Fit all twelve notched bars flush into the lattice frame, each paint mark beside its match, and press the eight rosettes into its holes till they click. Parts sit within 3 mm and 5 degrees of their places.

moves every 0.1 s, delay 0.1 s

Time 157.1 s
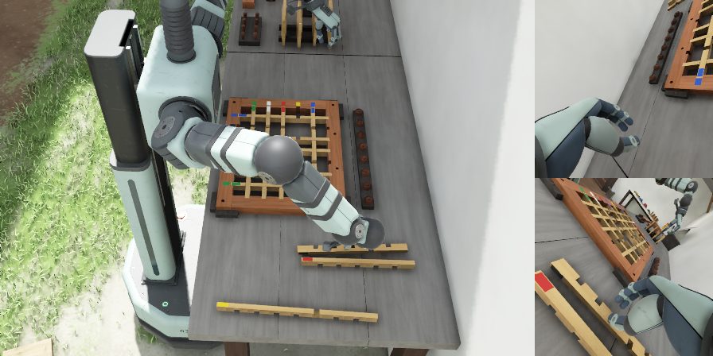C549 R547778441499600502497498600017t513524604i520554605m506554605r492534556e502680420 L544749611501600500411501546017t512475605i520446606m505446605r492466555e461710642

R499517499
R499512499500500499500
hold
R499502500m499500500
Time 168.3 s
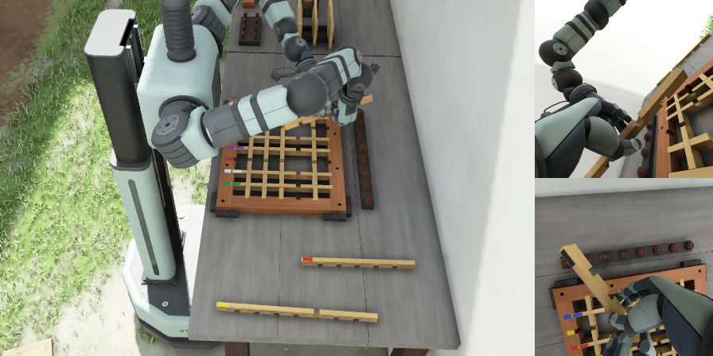C549 R547754536462558572528581449015t513525604i520553605m505553605r492536547e516679465 L535753533528582449467558575026t512480605i520441606m505442606r492466555e487698633

hold
Rt501515495
Rt501514496m500493497 Lt500495500i500505500m500504500
Rt501513496i499493498 Lt500494500i500506500m500506500
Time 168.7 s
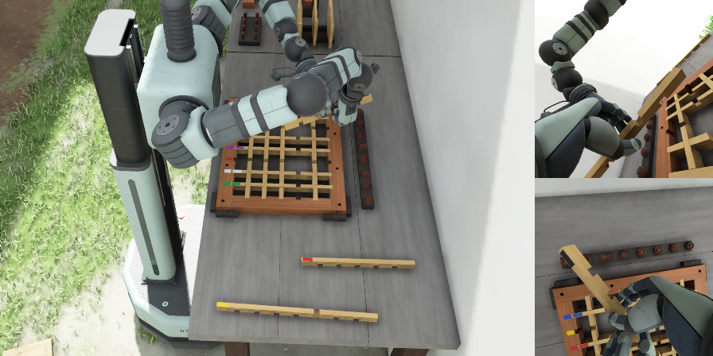C549 R547754536462558572528581449015t513526604i520553605m505553605r492536547e516679465 L535753533528582449467558575026t512480605i520441606m505442606r492466555e487698633

Lt500494500i500506500
Rt501512497i499494499m500494498 Lt500494500i500507500m500506500
Lt500495500m500505500
Rt501511497 Lt501491497i499505498m500505498
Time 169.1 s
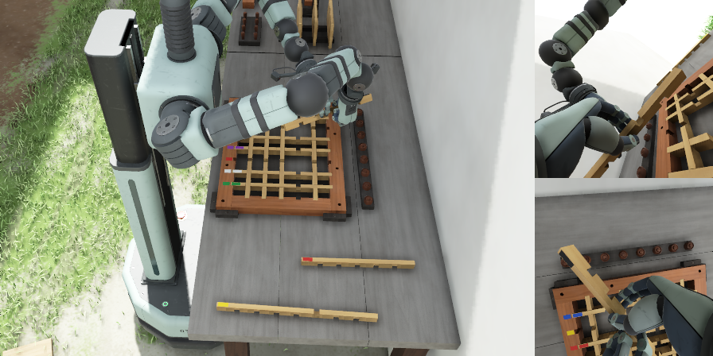C549 R547754536462558572528581449016t513525604i521553606m505553606r492536547e516679465 L535753533528582449467558575011t512473605i520450606m505449606r492466555e487698633

Rt501509497i499495498m499495498 Lt502481493i498510496m500509495r500500498
Rt501507498i499496498m499496498
Rt500505499i499497499m500497499r500500501 Lt502481493m499509496r500500498
Rt500507498r500499502 Lt503479491i498511496m499510495r500500498
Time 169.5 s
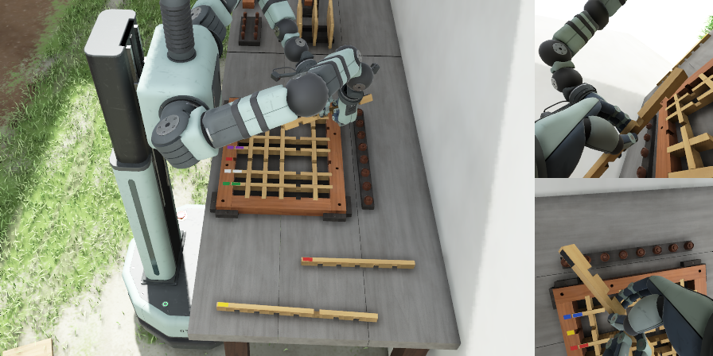C549 R547754536462558572528581449016t513525604i520553605m505553605r492536547e516679465 L535753533528582449467558575007t512470604i520451605m506451605r492466553e487698633

Rt501511497i499495499m500495498 Lr500500498
Rt501513496i499494498m500494497r499500500 Lt502481492i499510496m500509496r500500498
Lt502482493r500500498
Rt500506498i500497499m500497499r500500499 Lt502484493i499509496m499508496r500500498
